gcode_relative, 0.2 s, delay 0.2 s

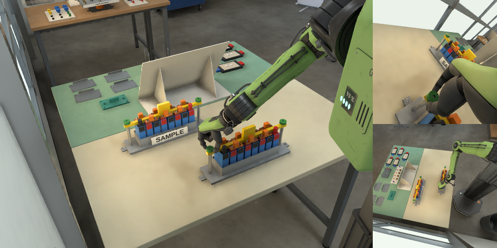R 270 -452 134, -1 0 -100, 75 -66 -1, 12, tips 15 28 124, 15 65 126, 7 43 75, -10 40 66. Base. Camera 426 386 879, -8 -80 -60, -99 13 -4

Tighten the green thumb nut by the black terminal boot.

G91 G1 X0.3 Y0.7 Z-0.4 A0.0 B0.0 C-7.5 S0.0
M100 (thumb) 0.5 4.4 -2.3
M100 (index) 0.7 -3.8 -2.5
M100 (middle) 0.0 0.1 -2.7
M100 (ring) 0.0 0.1 -1.9
